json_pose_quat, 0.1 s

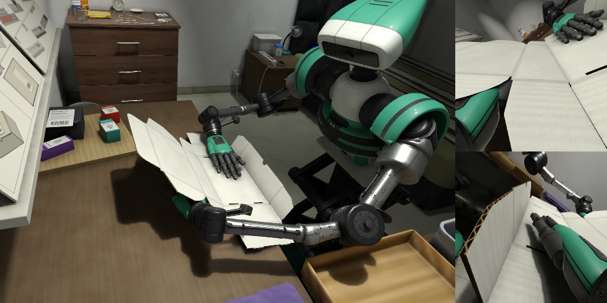R 452 -105 716, -6 36 -93, 0 93 36, 29, tips 56 104 74, 26 142 98, 5 155 101, -16 149 93, -38 127 79. L 637 74 750, 6 -42 -90, -10 90 -43, 28, tips 55 -104 74, 26 -141 101, 4 -154 102, -17 -145 97, -40 -123 85. Base. Camera 822 692 1402, -34 -75 -56, -93 34 11
{"right": {"position": [0.452, -0.105, 0.716], "rotation": [0.029, 0.007, -0.982, -0.185], "gripper": 0.029, "thumb": [0.056, 0.104, 0.074], "index": [0.026, 0.142, 0.098], "middle": [0.005, 0.155, 0.101], "ring": [-0.016, 0.149, 0.093], "little": [-0.038, 0.127, 0.079]}, "left": {"position": [0.637, 0.074, 0.750], "rotation": [0.017, -0.055, 0.974, -0.218], "gripper": 0.028, "thumb": [0.055, -0.104, 0.074], "index": [0.026, -0.141, 0.101], "middle": [0.004, -0.154, 0.102], "ring": [-0.017, -0.145, 0.097], "little": [-0.040, -0.123, 0.085]}, "base": [0.000, 0.000, 0.000]}

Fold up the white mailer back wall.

{"right": {"position": [0.452, -0.106, 0.708], "rotation": [0.041, 0.001, -0.986, -0.163], "gripper": 0.027, "index": [0.026, 0.143, 0.097], "middle": [0.004, 0.148, 0.108], "ring": [-0.018, 0.142, 0.100], "little": [-0.040, 0.121, 0.087]}, "left": {"position": [0.613, 0.073, 0.760], "rotation": [0.006, -0.017, 0.985, -0.171], "thumb": [0.058, -0.104, 0.074], "index": [0.027, -0.143, 0.097], "middle": [0.004, -0.153, 0.101], "ring": [-0.017, -0.144, 0.097]}}
